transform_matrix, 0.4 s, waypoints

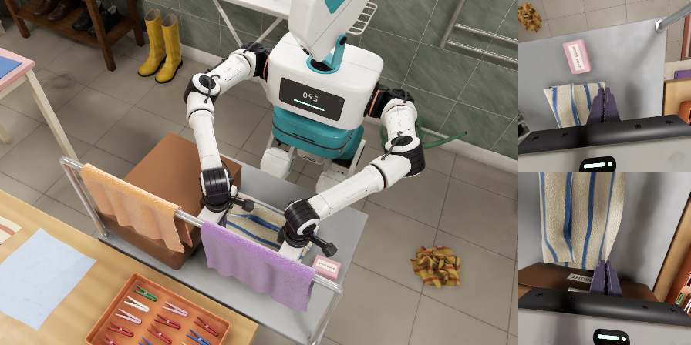R 580 -76 52, -4 -1 -100, 100 0 -4, 4. L 580 144 54, -3 0 -100, 100 -1 -3, 4. Base. Camera 1050 234 1066, -56 -24 -79, -44 90 4
right matrix: 0.000 0.999 -0.044 0.580 1.000 -0.001 -0.009 -0.076 -0.009 -0.044 -0.999 0.052; gripper: 0.004
left matrix: 0.007 0.999 -0.033 0.580 1.000 -0.006 0.005 0.144 0.004 -0.033 -0.999 0.054; gripper: 0.004
base: 0.000 0.000 0.000

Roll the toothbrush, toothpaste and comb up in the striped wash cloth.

right matrix: 0.000 1.000 0.020 0.543 1.000 0.000 -0.008 -0.074 -0.008 0.020 -1.000 0.079; gripper: 0.000
left matrix: 0.007 1.000 0.030 0.544 1.000 -0.007 -0.004 0.147 -0.004 0.030 -1.000 0.079; gripper: 0.000
